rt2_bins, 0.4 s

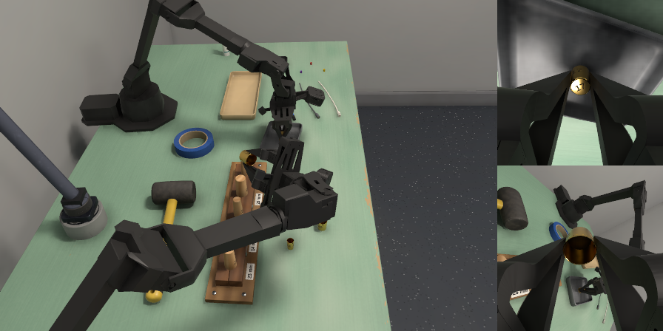R 411 -30 202, -62 78 -12, 32 39 86, 26. L 492 276 26, 3 0 -100, 4 100 0, 17. Camera 443 -712 774, -4 76 -65, 100 -1 -7

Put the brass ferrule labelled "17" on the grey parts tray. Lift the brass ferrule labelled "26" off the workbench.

0 127 130 132 133 133 127 194 128 128 125 128 127 128 228
